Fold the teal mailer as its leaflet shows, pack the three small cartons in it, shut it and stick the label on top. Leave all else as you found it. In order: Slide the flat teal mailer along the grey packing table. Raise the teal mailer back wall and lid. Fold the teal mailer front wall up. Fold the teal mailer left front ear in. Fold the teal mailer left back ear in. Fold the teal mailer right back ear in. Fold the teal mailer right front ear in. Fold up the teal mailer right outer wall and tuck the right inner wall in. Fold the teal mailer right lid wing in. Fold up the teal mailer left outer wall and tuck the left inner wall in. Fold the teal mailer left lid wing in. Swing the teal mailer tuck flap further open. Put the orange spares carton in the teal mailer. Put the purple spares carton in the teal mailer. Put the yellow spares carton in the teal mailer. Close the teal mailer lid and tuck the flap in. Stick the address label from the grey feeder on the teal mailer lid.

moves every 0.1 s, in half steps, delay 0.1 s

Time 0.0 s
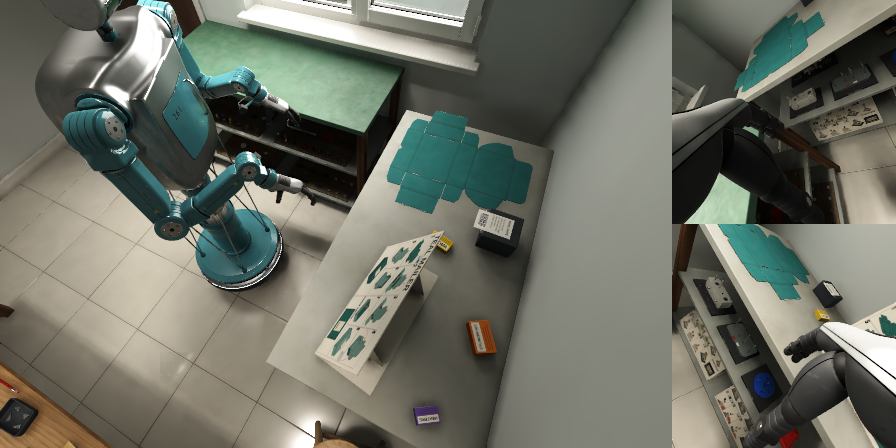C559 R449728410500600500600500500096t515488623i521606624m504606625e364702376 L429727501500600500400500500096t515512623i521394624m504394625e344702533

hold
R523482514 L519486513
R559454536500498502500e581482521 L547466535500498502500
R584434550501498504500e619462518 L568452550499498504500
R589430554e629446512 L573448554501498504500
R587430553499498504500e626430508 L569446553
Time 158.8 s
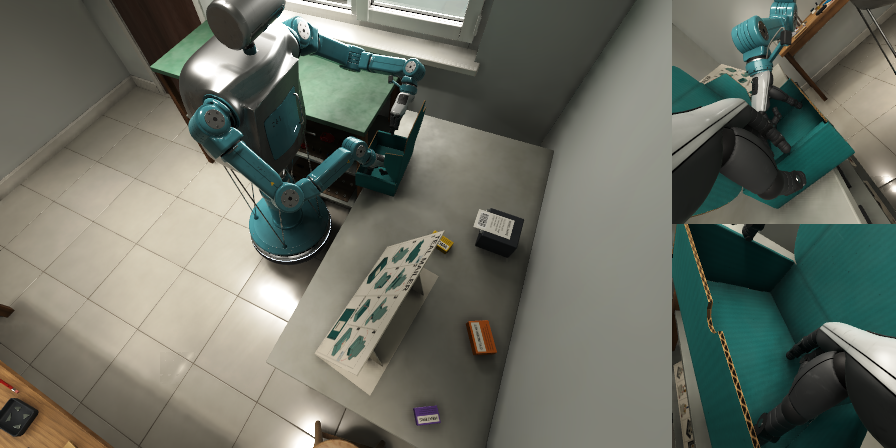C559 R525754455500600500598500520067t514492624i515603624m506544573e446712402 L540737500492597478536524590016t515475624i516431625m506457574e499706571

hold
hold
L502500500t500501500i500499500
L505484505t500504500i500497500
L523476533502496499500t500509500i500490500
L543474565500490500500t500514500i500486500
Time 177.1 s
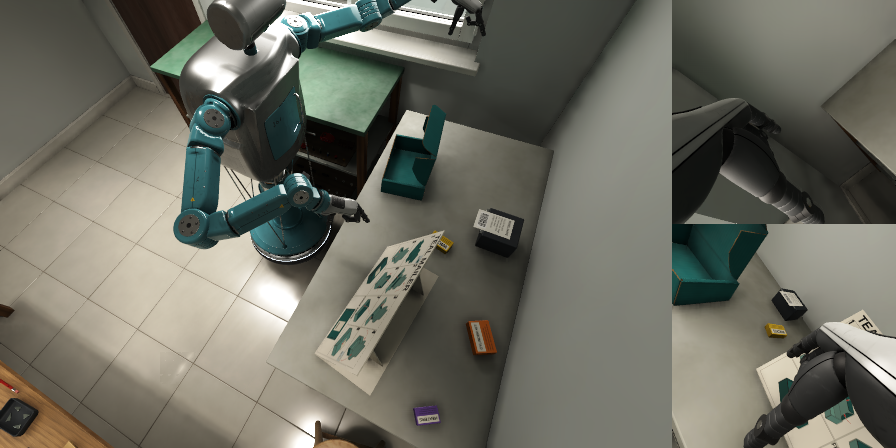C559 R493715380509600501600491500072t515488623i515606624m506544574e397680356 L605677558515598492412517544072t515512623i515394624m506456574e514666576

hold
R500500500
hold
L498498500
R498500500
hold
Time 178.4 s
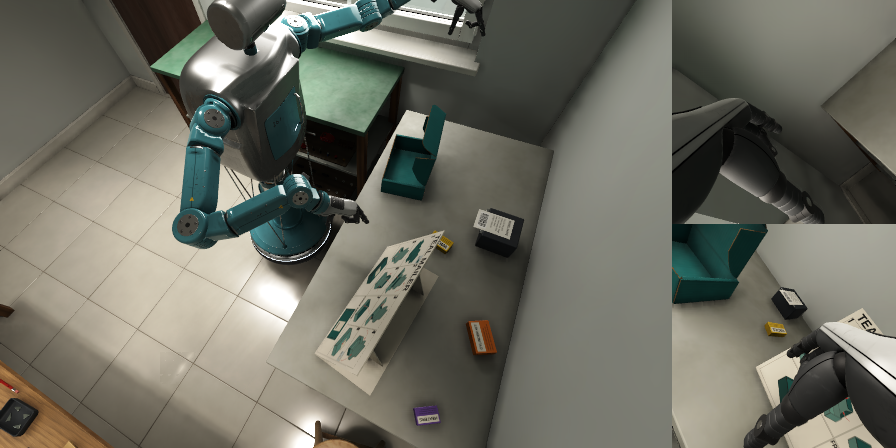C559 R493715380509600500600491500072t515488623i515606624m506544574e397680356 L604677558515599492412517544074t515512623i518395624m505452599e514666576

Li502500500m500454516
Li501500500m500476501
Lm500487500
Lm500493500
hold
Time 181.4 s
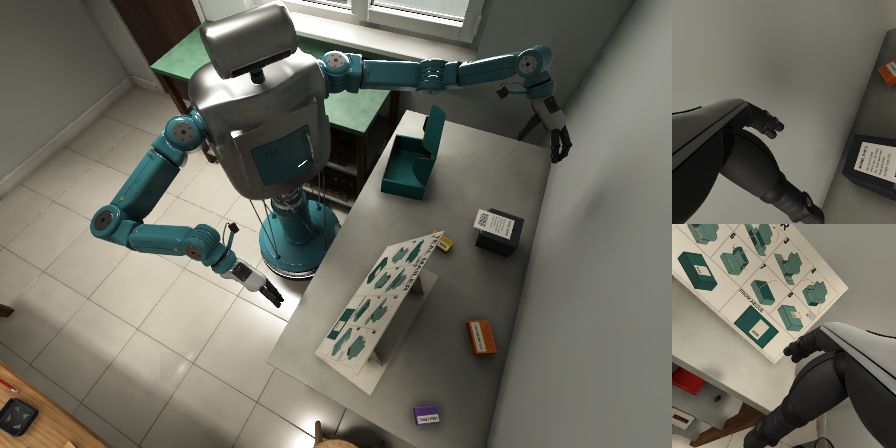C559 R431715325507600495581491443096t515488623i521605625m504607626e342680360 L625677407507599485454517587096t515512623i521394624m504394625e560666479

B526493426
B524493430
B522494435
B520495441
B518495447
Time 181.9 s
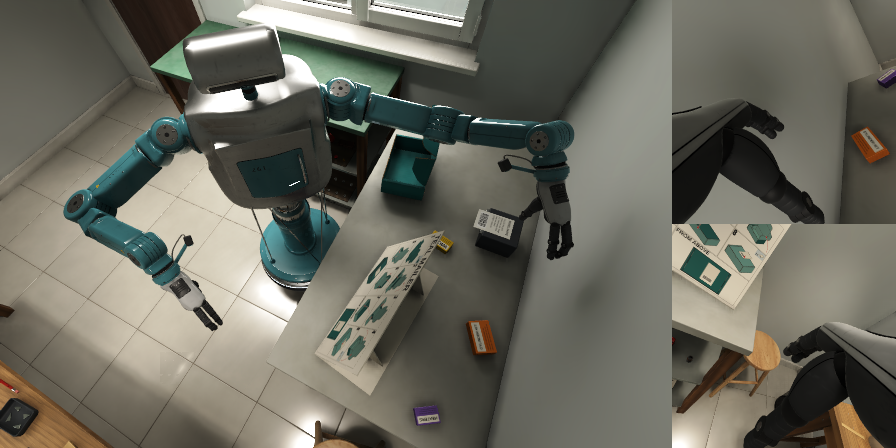C559 R395715314506600493563491423096t515488623i521605625m504607626e318680373 L604677341503599483479517596096t515512623i521394624m504394625e561666427

B516496454
B513497463
B510498471
B507498480
B504499489
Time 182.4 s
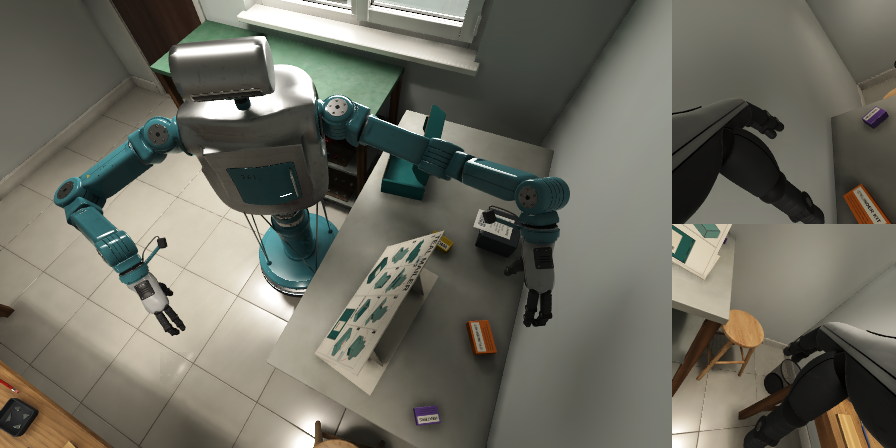C559 R375715313505600493551491414096t515488623i521605625m504607626e306680383 L585677308500599483494517598096t515512623i521394624m504394625e555666397

hold
hold
hold
hold
hold
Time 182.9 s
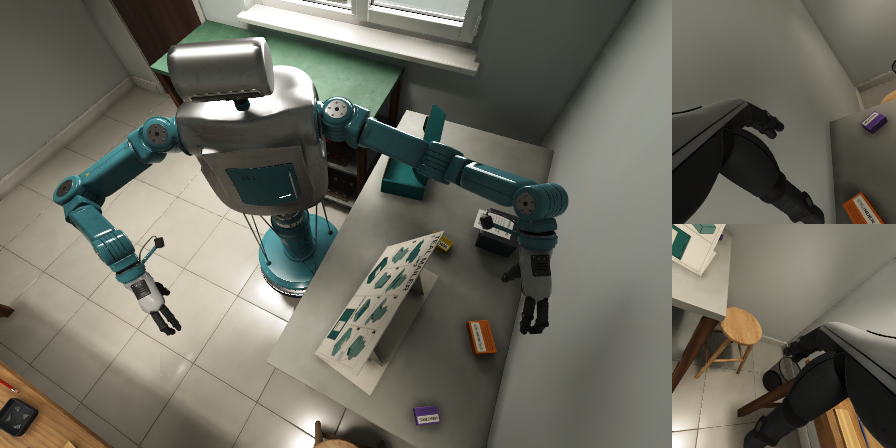C559 R373715313505600493550491414096t515488623i521605625m504607626e305680384 L583677306500599483495517598096t515512623i521394624m504394625e554666393

R500502500 L500504500
R500512500e500516498 L500512500e499516496
R500526500e501534496 L500524498e498532491
R500538498e501548494 L499540496502500500500e501548490
R500546498e500554494 L500548498e504556493
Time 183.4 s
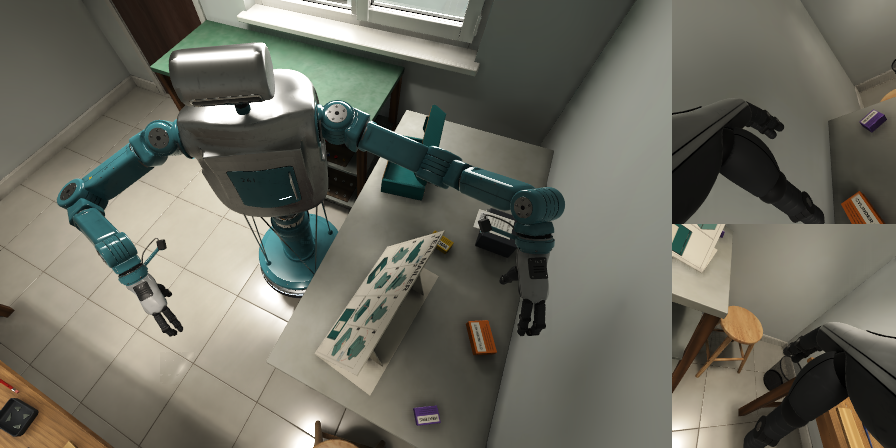C559 R373719313505600493550491414096t515488623i521605625m504607626e305684384 L583681305500599483495517598096t515512623i521394624m504394625e554669392

R500556498502500500500e499556496 L500556498e505564495
R500554500e499552496 L500554500e505560497
R500544500e497546497 L500546500e505552497
R500542500e497542497 L500542500e505548497
R500536500e495538495 L500536500e505544495
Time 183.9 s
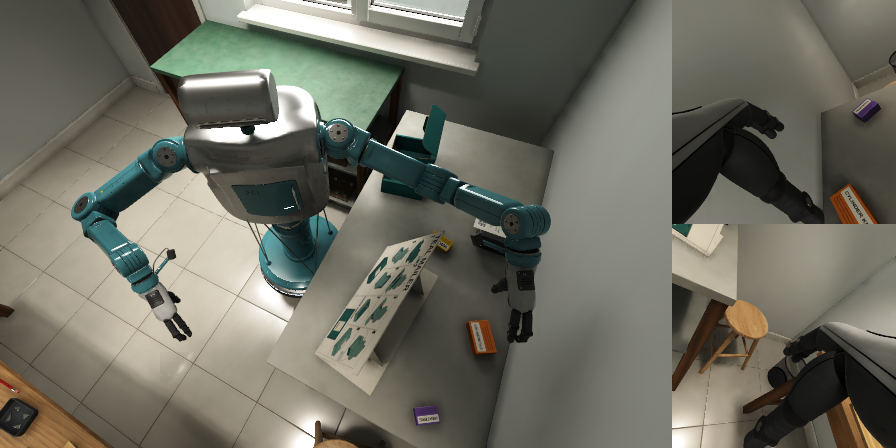C559 R373732313504600494550492414096t515488623i521605625m504607626e304698383 L583694305500599483495517598096t515512623i521394624m504394625e555685391

R500536500e495538495 L500536500e505544495
R498536500e495538495 L500536500e505544495
R500540500e495540495 L500540500e507546498
R500540500e495540495 L500540500e507546498
R500540500e495540495 L500538500e507546496
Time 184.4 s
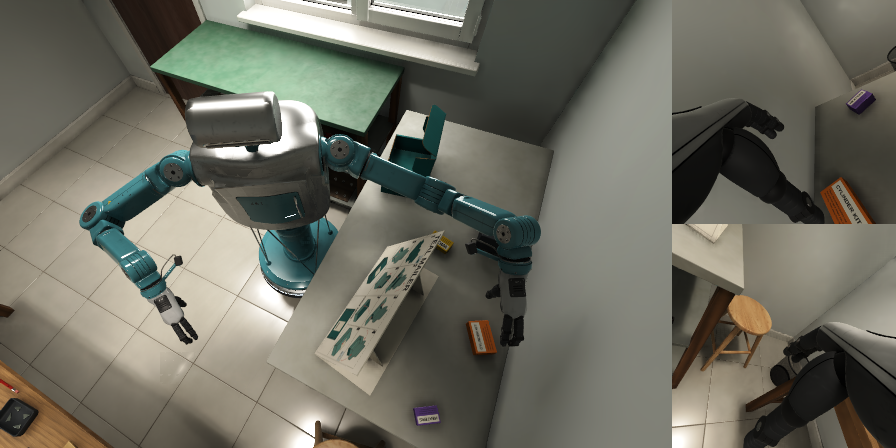C559 R373743313504600494550492414096t515488623i521605625m504607626e303708382 L583705305500599483495517598096t515512623i521394624m504394625e557697390

R500540500e495540495 L500542500e507548498
R500540500e495540495 L500540500e507548498
R500538500e495538497 L500538502e507548498
R500536502e495536497 L500534502e507546498
R501528502498500500500e493534494 L500528502e507542496
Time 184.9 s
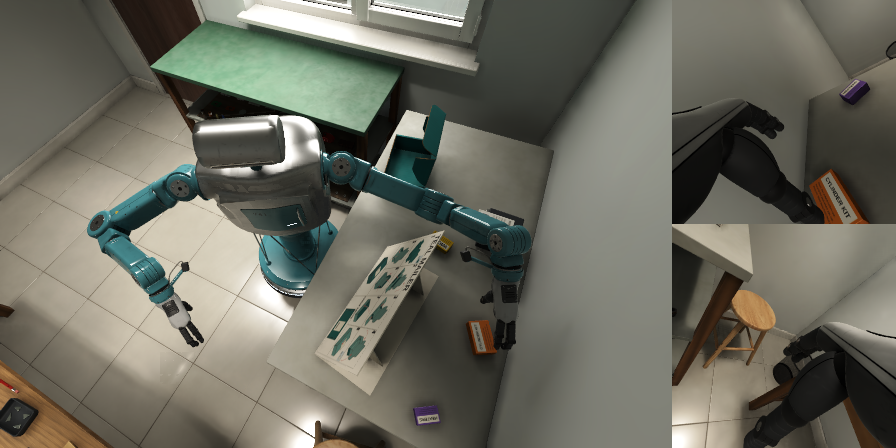C559 R373753313504600494550492414096t515488623i521605625m504607626e302719381 L583715305500599483495517598096t515512623i521394624m504394625e558710390

R500516500e495526495 L500514502e505530495
R500504500e499512498 L500502502498500500500e502514499
hold
hold
L500506498
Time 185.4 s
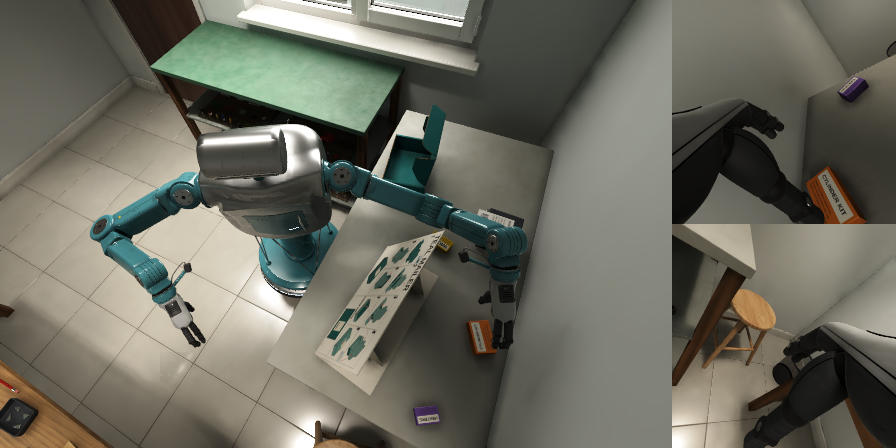C559 R373756313504600492550491414096t515488623i521605625m504607626e301724380 L583717306500598482494518598096t515512623i521394624m504394625e560717389

hold
R493502496500502500500t500503501i500496501m500496500 L504512499502500500500
R469506484502506500500t500504501i500495501m500495500 L516546496506500500500
R448512470502510500500t500504501i500496500 L525580492511500499500
R439514466502512500500t500505501m500496500 L525592490510500501500
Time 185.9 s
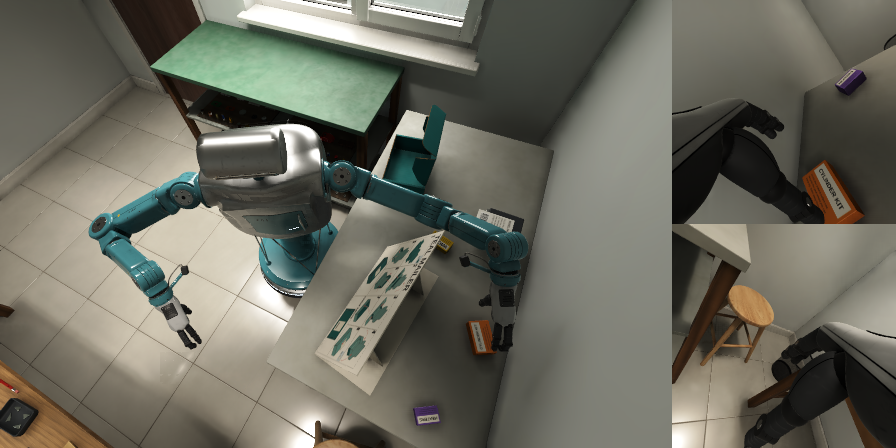C559 R369757311504600493547492412094t515491624i521597627m504603626e300723381 L585724305500599485495515599096t515512623i521394624m504394625e559717389

R437512465502512500500t500505500m500496499 L521594491508498500500
R438514468504510501500m500496500 L512596495
R439514466504512501500i500504498m500497500 L503590497
R439514466501512502500i500504498 L500566498
R439512466501512502500t500504500i500506498 L500540498t500497501i500508501m500504500
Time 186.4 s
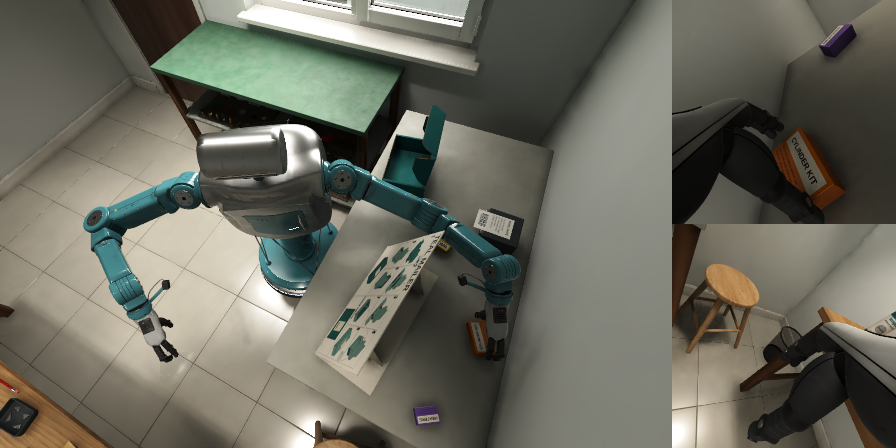C559 R352760302503600496537495407085t515497624i521595627m504597625e298718384 L589748304500600490494510599096t515512623i521394624m504394625e558726391

R436514467503512503500t499500500i500508498 L500520500t500491501i500510501m500510500
R439514466502512500500t500499500i500504498 Lt500490501i500508501m500505500
R439514466502512500500 Lt500502499i500501500m500505500
R439512466501512502500i500497499 Lt500499501i500504501m500501500
R439512466503512503500 Lt500494502i500507501m500502500
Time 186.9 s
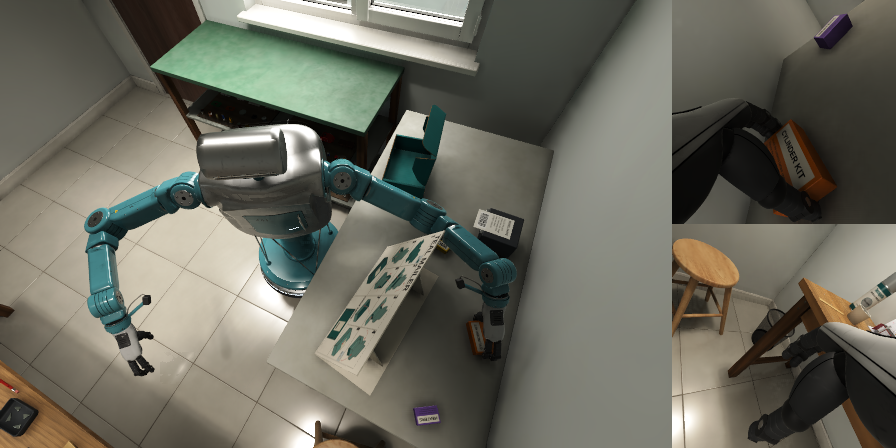C559 R335764293502600498527497404086t515497624i521599625m504597625e299719383 L589752303501600490494510599091t515508624i521402625m504402625e557728392

R439514466503512503500 Lt500487502i500509501m500502500
R439514466502512500500 Lt500487502m500503500
R445512472502510500500 L500496500i500509501
R469506484 L500486500
R491502496500502502500 L500466502
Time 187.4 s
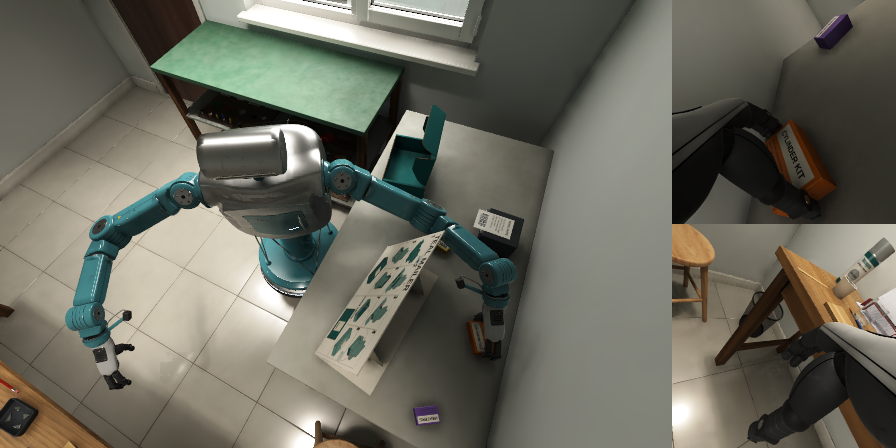C559 R320767284501600500517500402085t515496624i521597625m504597625e301723379 L589752303501600490494510599086t515504625i521404625m504403625e557728392

L499436506
L499408512498500500500
L498400522496500499500
L499400529494500500500
L498402531494500500500
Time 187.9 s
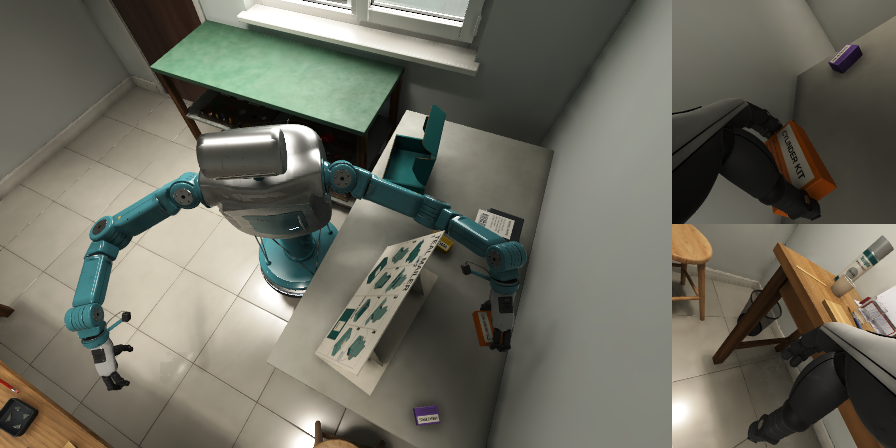C559 R320767284500600500517500401085t515496624i521597625m504597625e301724378 L589731307501599488494512599086t515505625i521404625m504403625e559721391

L497414526494502500500t501491501
L498452514
L499486504
hold
hold
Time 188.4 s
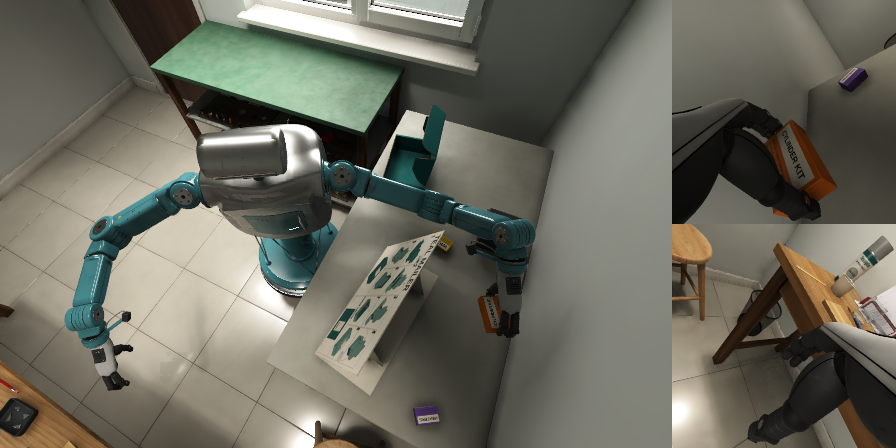C559 R320767284500600500517500401085t515496624i521597625m504597625e301724378 L588717311501599485495515599086t515505624i521404625m504403625e561715392

R500498500 L500498500
R500488500e502494500 L500490500e498490500
R500476500e506488501 L500476502e496478501
R500462502498500500500e510480502 L501462504e494464500
R500454502e510472502 L501454502498500500500e492456500
R500446500e511468499 L500446500e491450496
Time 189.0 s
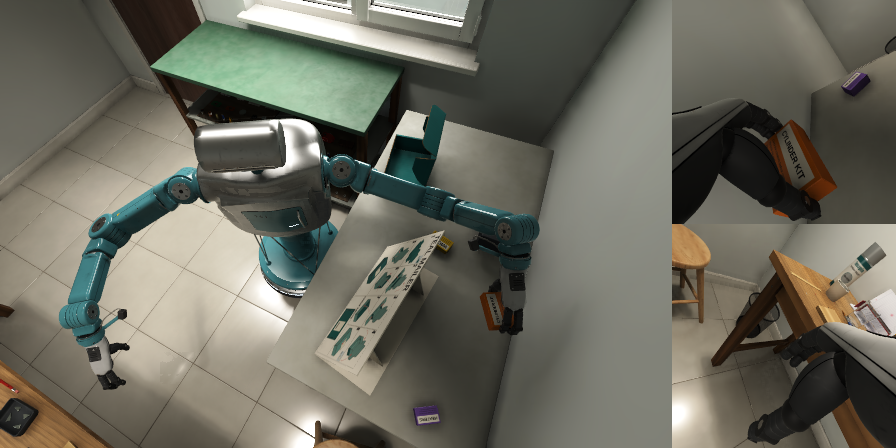C559 R320761284501600499517499401085t515496624i521597625m504597625e302721379 L588711312501599484495516599086t515505624i521404625m504403625e560710392

R500448500e511468499 L500448500e491450496
R500456500e511468499 L498454500e492452498
R500460500e510468501 L500458500e492454500
R500460500e510468501 L500458500e490454498
R500462500e510468501 L500460500e492456500
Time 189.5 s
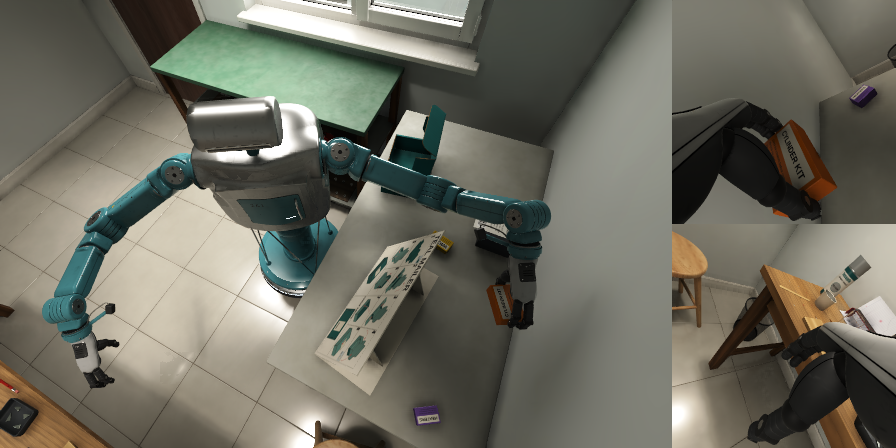C559 R320748285501600499517499401085t515496624i521597625m504597625e305712379 L588698312501599484495516599086t515505624i521404625m504403625e558697391

R500462500e510468501 L500462500t502491502i499508501e492456500
R500462500e510468501 L500464500e492456500
R498462500e513466499 L500462500e492456500
R500460500e513464499 L500458500e490452498
R500460500e513462499 L500456498e490450498
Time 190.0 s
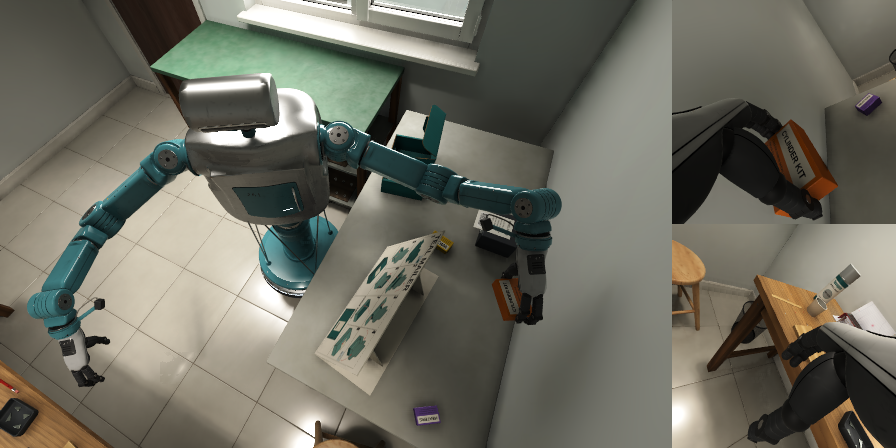C559 R320737284501600499517499401085t515496624i521597625m504597625e308703378 L588687312501599484495516599086t516505625i521404625m504403625e556685391

R500460500e513462499 L500458498e490450498
R500462500e513462499 L499462498t499491501e490450498
R500464498e515462498 L500464498e490452499
R500472498e515466498 L500472500502500499500e491456502
R500484500502500500500e511480499 L500484498e492472500
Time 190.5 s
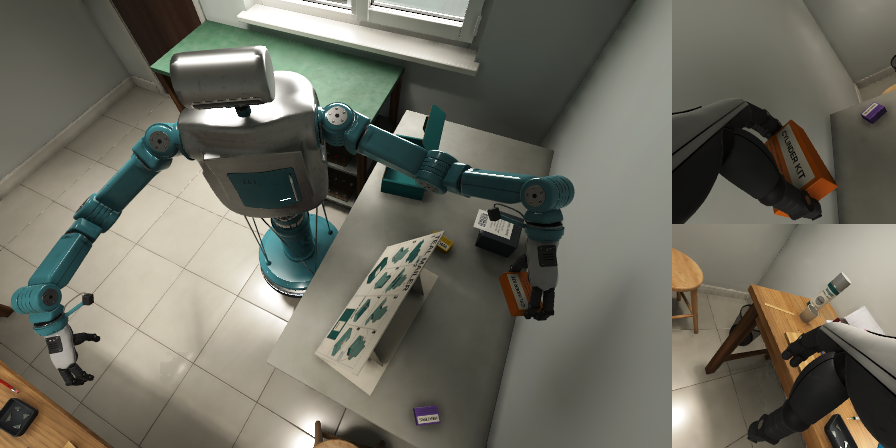C559 R320727284501600499517499401085t515496624i521597625m504597625e312693378 L588677311501599484495516599086t516505624i521404625m504403625e553671390

R500498500e507496498 L499496498
hold
L500498500
hold
hold
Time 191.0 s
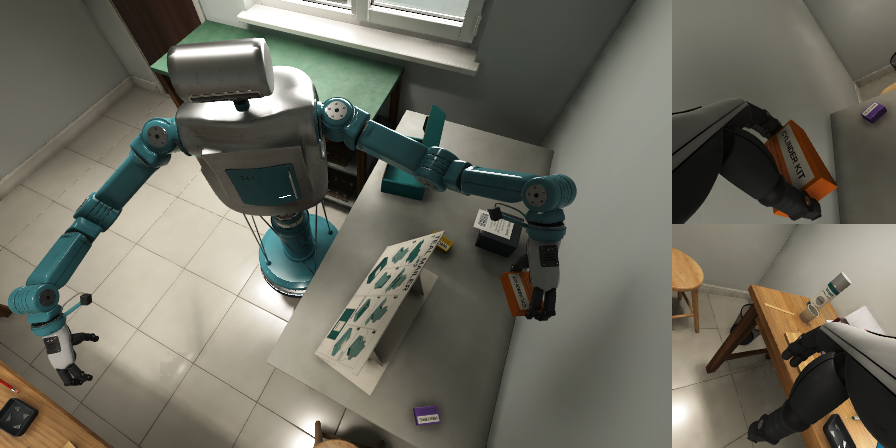C559 R320726284500600500517500401085t515496624i521597625m504597625e313691378 L588676311501599485495515599086t515505624i521404625m504403625e552668390

B500500501
B500498505
B501495511
B502492518
B503489525
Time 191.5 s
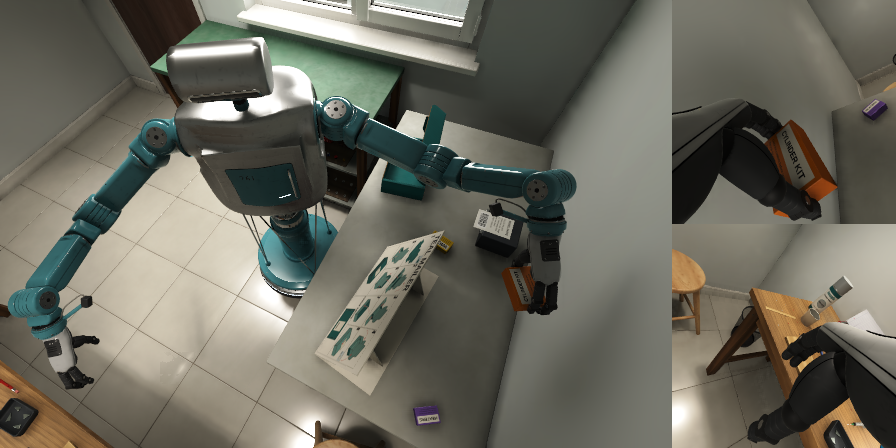C559 R322726281500600500519500402085t515496624i521597625m504597625e314691376 L590676315502599485492515599086t515505624i521404625m504403625e552668392

B504486531
B505483537
B506480544
B507478550
B508476555
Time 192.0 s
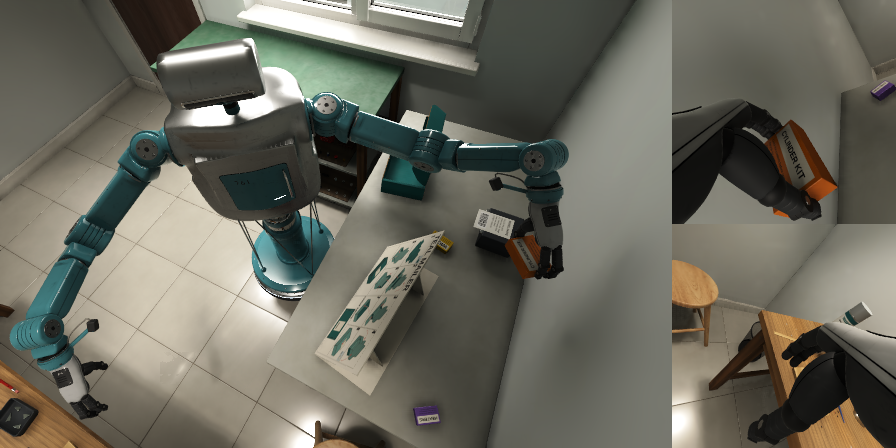C559 R338726264500600500533500406085t515496624i521597625m504597625e315691358 L598676335504599485478515596086t515505624i521404625m504403625e550668406

B509474559
B509471564
B509470568
B510468572
B511467575
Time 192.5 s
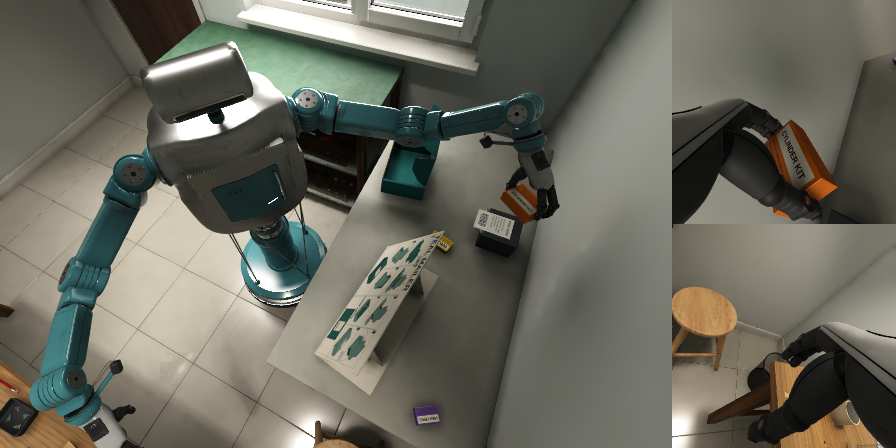C559 R369726241500600500555500417085t515496624i521597625m504597625e325691328 L605676373507599487456515588086t515505624i521404625m504403625e541668429

B512466578
B512465579
B512464581
Lt499492502m500502501 B512464582
B513464582
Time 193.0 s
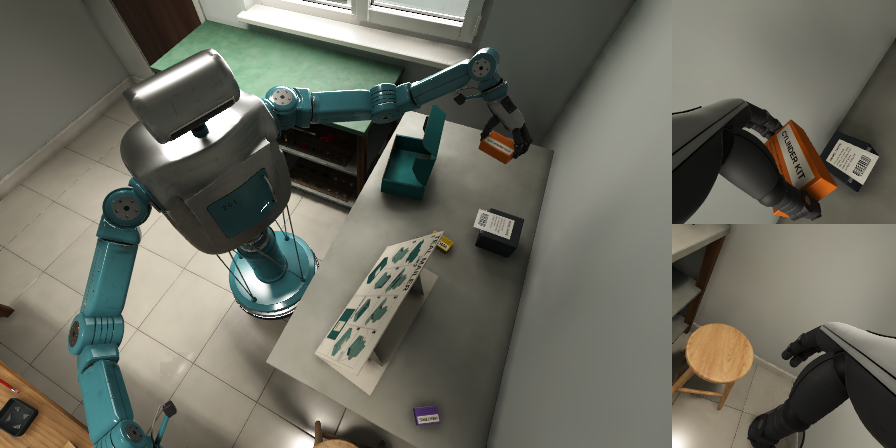C559 R416726224500600501578500437085t515496624i521597625m504597625e346691293 L600676421511599489431515571086t515505624i521404625m504403625e522668454

B513464582
B512465581
B511465579
B511466577
B511467575
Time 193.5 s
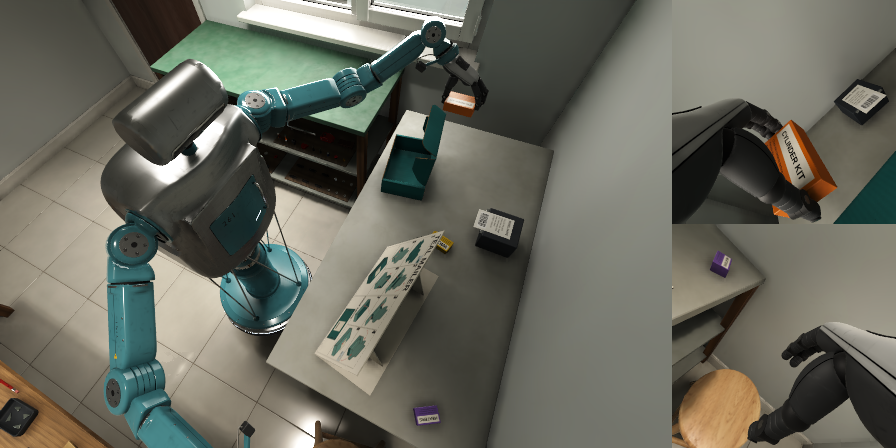C559 R466726221500600501594500465085t515496624i521597625m504597625e379691265 L580676466514599493412515546087t514506625i521404625m504403626e496668474

B511468572
B510470569
B509472564
B508474560
B508476555
